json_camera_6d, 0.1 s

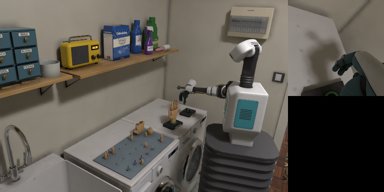R 350 49 2123, -2 93 37, -25 -36 90, 58, tips 15 10 124, 24 83 125, 7 83 125, -10 40 66, -21 39 59. Base. Camera 1761, 3 -94 -35
{"arm": {"position": [0.350, 0.049, 2.123], "rotation": [-0.969, 0.070, -0.236, -0.245, -0.360, 0.900], "gripper": 0.058, "thumb": [0.015, 0.010, 0.124], "index": [0.024, 0.083, 0.125], "middle": [0.007, 0.083, 0.125], "ring": [-0.010, 0.040, 0.066], "little": [-0.021, 0.039, 0.059]}, "base": [0.000, 0.000, 0.000]}

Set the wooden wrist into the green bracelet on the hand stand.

{"arm": {"position": [0.308, 0.045, 2.106], "rotation": [-0.973, 0.064, -0.221, -0.229, -0.360, 0.904], "gripper": 0.058, "thumb": [0.015, 0.010, 0.124], "index": [0.024, 0.083, 0.125], "middle": [0.007, 0.083, 0.125], "ring": [-0.010, 0.040, 0.066], "little": [-0.021, 0.039, 0.059]}, "base": [0.000, 0.000, 0.000]}
